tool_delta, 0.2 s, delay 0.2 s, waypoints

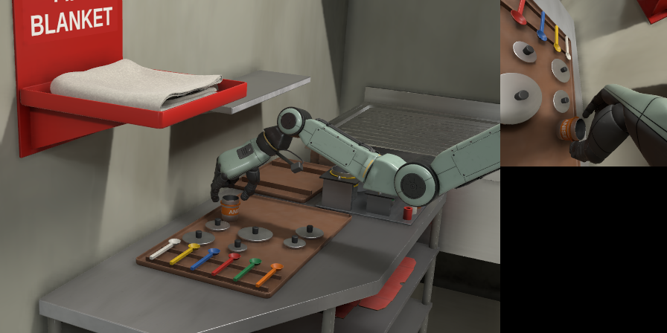R -21 646 1812, -17 88 44, -94 -1 -33, 36, tips 20 18 148, 20 94 150, 8 53 89, -14 49 80. Base. Camera 716, 1 30 95, 100 -5 0

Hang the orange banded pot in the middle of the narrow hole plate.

R501500502500500501500t500499500i500500500m500500500r500499500 B499500500
